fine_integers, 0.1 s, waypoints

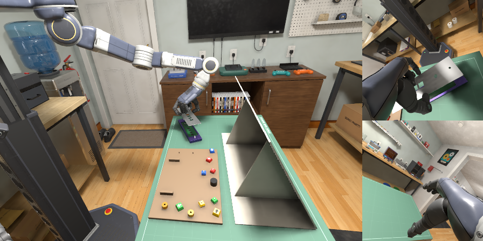R 485 -236 250, 64 -5 -77, 76 -5 64, 96, tips 15 -12 123, 21 106 124, 4 106 125, -13 107 122, -28 104 102. L 422 429 84, 3 1 -100, 75 66 3, 31, tips 15 -16 108, 17 -80 109, 6 -45 63, -10 -43 56, -22 -41 51. Base. Camera 734 -234 471, -40 77 -49, 90 43 -7
48474,-23600,24987,18726,17434,6343,9600,1495,-1209,12305,2109,10569,12422,397,10636,12531,-1252,10673,12161,-2813,10438,10221,42184,42904,8350,12909,28366,267,3106,1538,-1607,10845,1680,-7972,10876,602,-4454,6302,-1005,-4298,5591,-2175,-4138,5105,0,0,0

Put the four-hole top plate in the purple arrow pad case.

48483,-23630,24998,18733,17434,6356,9600,1492,-1200,12307,2112,10562,12425,393,10631,12533,-1256,10666,12164,-2815,10434,10224,42178,42893,6358,12913,28363,264,1658,1625,-3184,10416,1782,-6308,10376,649,-4411,6306,-1017,-4326,5568,-2106,-4052,5183,47,5,-7
